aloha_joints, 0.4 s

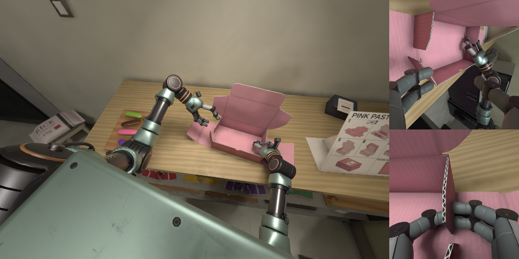R joints 2 -8 89 12 -39 73, 609 -142 18, 79 21 -58, 19 -98 -9, 0, tips 0 -10 129, 12 5 129, -12 5 130. L joints 24 12 85 66 -101 106, 535 133 154, 2 -79 -61, 3 -61 79, 61, tips 0 39 143, 12 -39 144, -12 -38 144. Torso joints 766. Base. Camera 115 30 697, 52 23 -82, 41 -91 0
[0.415, 0.215, 1.491, 1.148, -1.768, 1.858, 0.48, 0.000, 0.039, 0.143, 0.012, -0.039, 0.144, -0.012, -0.038, 0.144, 0.030, -0.133, 1.557, 0.201, -0.683, 1.266, 0.00, 0.000, -0.010, 0.129, 0.012, 0.005, 0.129, -0.012, 0.005, 0.130, 0.766, 0.000, 0.000, 0.000]

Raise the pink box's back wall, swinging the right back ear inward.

[0.465, 0.177, 1.513, 0.812, -1.878, 1.853, 0.47, 0.000, 0.039, 0.136, 0.012, -0.037, 0.136, -0.012, -0.037, 0.136, 0.031, -0.129, 1.514, 0.232, -0.631, 1.238, 0.00, 0.000, 0.002, 0.122, 0.012, -0.003, 0.126, -0.012, -0.004, 0.124, 0.766, 0.000, 0.000, 0.000]
